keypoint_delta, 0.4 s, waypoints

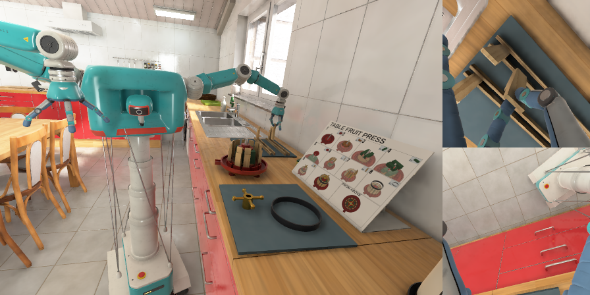R -432 170 597, 0 100 -1, 80 0 59, 126, tips 0 -95 108, 95 0 109, 0 95 109, -93 0 110. L 386 275 1367, -2 99 15, 99 0 16, 2, tips 0 7 122, 90 0 113, 0 -8 123, -86 0 117. Base. Camera 416, 3 32 95, 100 -8 0

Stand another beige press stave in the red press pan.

R500500500t500500500i500500500m500500500r498500498 L455457427493499500502499500t500484489i491500506m500523484r501500500 B500500500
